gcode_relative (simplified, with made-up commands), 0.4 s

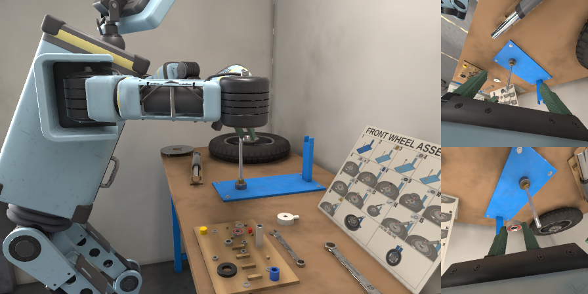R 506 -33 227, 48 39 -79, -63 78 0, 31. L 433 214 257, 24 -45 -86, 88 47 0, 110. Base. Camera 134 -996 449, 27 93 -25, 96 -28 -2

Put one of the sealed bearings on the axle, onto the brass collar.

T1 G91 G1 X4.4 Y70.6 Z11.2 A0.0 B0.0 C0.0 S27.7
